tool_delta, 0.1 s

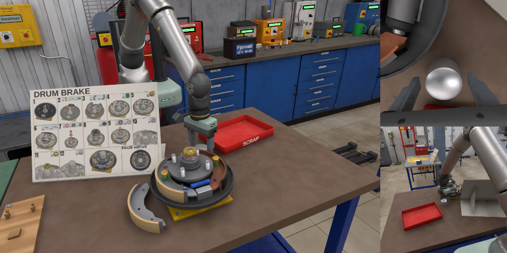R 13 443 720, 0 100 0, -69 0 72, 74. Camera 487, -3 44 90, 100 6 0

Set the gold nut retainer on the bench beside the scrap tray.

R502499470500500500500
